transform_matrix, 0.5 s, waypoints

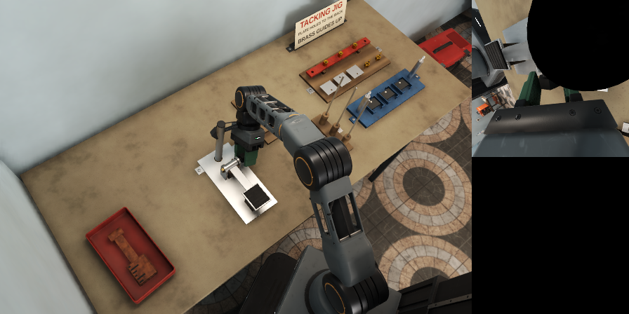R 455 -232 50, -26 51 -82, 80 -37 -48, 38. Base. Camera 295 304 1088, 16 -45 -88, -88 -47 8
matrix: 0.546 0.796 -0.260 0.455 0.778 -0.367 0.510 -0.232 0.310 -0.481 -0.820 0.050; gripper: 0.038
base: 0.000 0.000 0.000

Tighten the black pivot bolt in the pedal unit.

matrix: 0.281 0.848 0.450 0.460 0.898 -0.398 0.189 -0.235 0.340 0.351 -0.873 0.051; gripper: 0.000
